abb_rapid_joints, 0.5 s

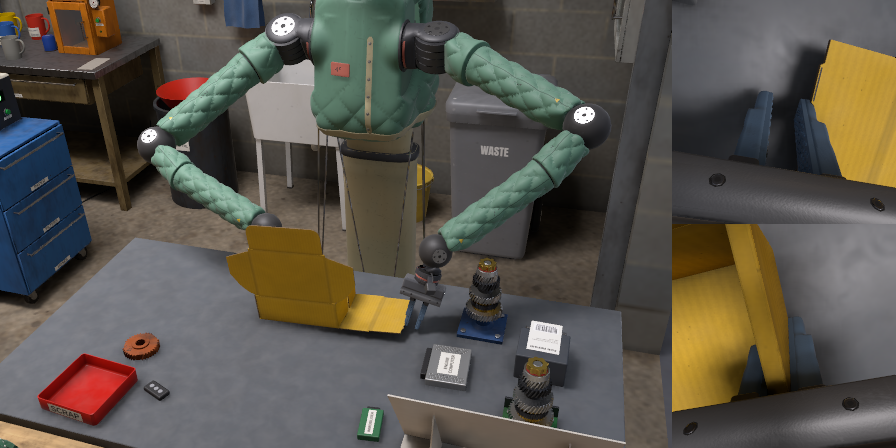R joints 56 40 -89 107 41 -68 76, 701 -101 842, 32 7 -94, 0 -100 -8, 9. L joints 75 59 -113 108 54 -39 68, 700 319 849, 32 -21 -92, 0 -98 22, 20. Torso joints 862. Base. Camera 2141 637 2032, -81 -29 -51, -32 95 -4
T_ROB_R: MoveAbsJ [55.7,40.2,-88.9,107.3,40.6,-68.4,76.2], vmax, fine, tool0;
T_ROB_R: g_MoveTo 9.1;
T_ROB_L: MoveAbsJ [75.0,59.4,-113.4,108.0,53.8,-38.7,68.4], vmax, fine, tool0;
T_ROB_L: g_MoveTo 19.5;
Set_torso [861.8];
Set_base [0.0,0.0,0.0];

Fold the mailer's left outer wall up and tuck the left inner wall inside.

T_ROB_R: MoveAbsJ [55.7,40.0,-89.1,107.1,40.1,-68.5,76.2], vmax, fine, tool0;
T_ROB_R: g_MoveTo 0.3;
T_ROB_L: MoveAbsJ [76.5,62.0,-112.8,109.3,73.1,-24.0,56.4], vmax, fine, tool0;
T_ROB_L: g_MoveTo 20.2;
